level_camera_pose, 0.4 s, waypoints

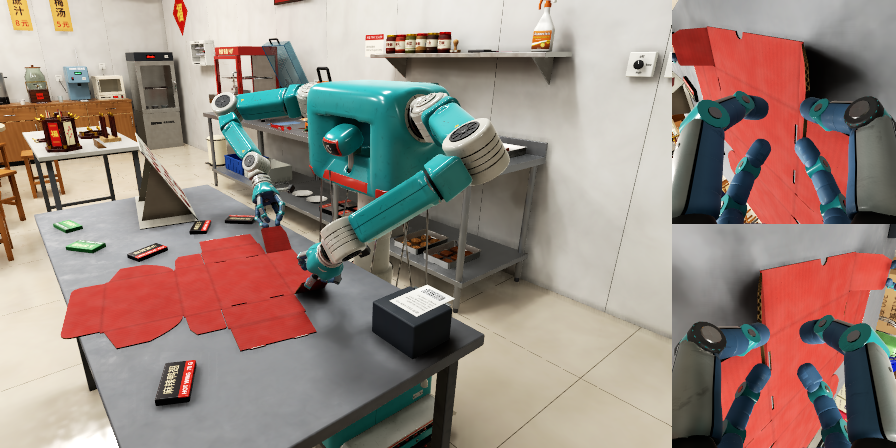R -196 466 1273, 30 66 -69, -47 -53 -70, 34, tips 0 -23 122, 24 0 123, 0 24 123, -24 0 122. L -52 469 930, -30 67 68, 83 53 -16, 35, tips 0 25 122, 24 0 123, 0 -24 123, -21 0 122. Base. Camera 547, 0 35 94, 100 1 0
R451617568530566431453447430034t500500500i500500500m500500500r500500500 L487617483470567568583553484035t500500500i500500500m500500500r500500500 B500500500

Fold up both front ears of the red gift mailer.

R454615561528571435454450426037t500498501i501500500m500501500r504500500 L483616490472571564585550482034t500499500m500499500r495500501
